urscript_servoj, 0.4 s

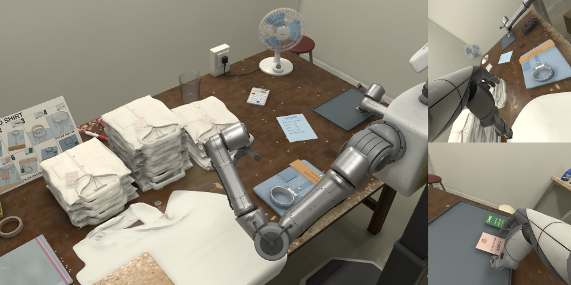R joints 10 32 -4 75 -8 -71 107, 577 -623 32, 34 -2 -94, -5 -100 0, 38, tips 13 13 134, 17 89 136, 6 47 81, -11 44 72. L joints 4 53 25 114 -93 95 126, 448 399 342, 23 7 -97, -39 92 -3, 104, tips 9 10 133, 25 -112 135, 6 -113 135, -11 -113 131. Torso joints 823. Base. Camera -369 1155 1373, 60 -47 -65, -61 -79 0
servoj([0.1703, 0.5527, -0.0680, 1.3149, -0.1362, -1.2406, 1.8667]) # right
rq_move(161) # right
set_thumb([0.013, 0.013, 0.134]) # right
set_index([0.017, 0.089, 0.136]) # right
set_middle([0.006, 0.047, 0.081]) # right
set_ring([-0.011, 0.044, 0.072]) # right
servoj([0.0657, 0.9163, 0.4448, 1.9822, -1.6313, 1.6496, 2.1910]) # left
rq_move(0) # left
set_thumb([0.009, 0.010, 0.133]) # left
set_index([0.025, -0.112, 0.135]) # left
set_middle([0.006, -0.113, 0.135]) # left
set_ring([-0.011, -0.113, 0.131]) # left
set_torso([0.823])
set_base([0.000, 0.000, 0.0000])

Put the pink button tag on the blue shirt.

servoj([0.1764, 0.5446, -0.0750, 1.2758, -0.1479, -1.2074, 1.8811]) # right
set_thumb([0.012, 0.013, 0.134]) # right
set_index([0.017, 0.088, 0.136]) # right
set_ring([-0.011, -0.112, 0.131]) # left
